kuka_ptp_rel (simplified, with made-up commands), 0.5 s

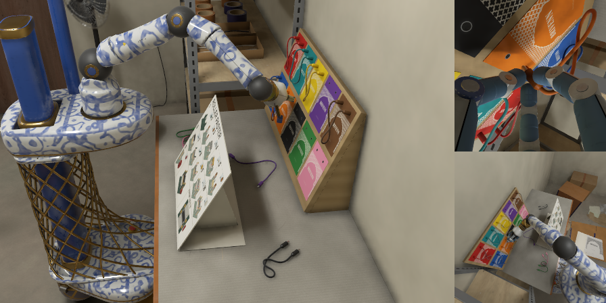R joints 8 58 -28 74 88 78 147, 698 -56 184, 47 71 -53, -83 56 2, 9, tips 0 -14 146, 12 5 148, -10 4 149. Torso joints 585. Base. Camera 317 -1474 963, 10 81 -57, 99 -13 -1

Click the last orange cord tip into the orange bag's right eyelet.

PTP_REL {A1 0.89, A2 0.71, A3 0.22, A4 -1.30, A5 0.16, A6 0.26, A7 -0.34}
GRIP(0.0)
